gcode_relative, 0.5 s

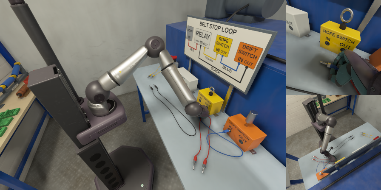R 543 -240 -4, 10 37 -92, 97 -26 0, 4, tips 18 33 106, 18 59 108, 6 43 74, -10 40 66, -22 39 60. Base. Camera 0 -566 652, 37 69 -62, 83 -55 -11

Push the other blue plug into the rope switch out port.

G91 G1 X-8.7 Y3.0 Z22.7 A0.0 B0.0 C0.0 S0.2
M100 (thumb) 2.7 12.2 -6.7
M100 (index) 3.1 -11.5 -8.0
M100 (middle) 0.1 -0.2 -4.2
M100 (ring) 0.1 0.6 -3.9
M100 (little) 1.3 0.6 -4.1
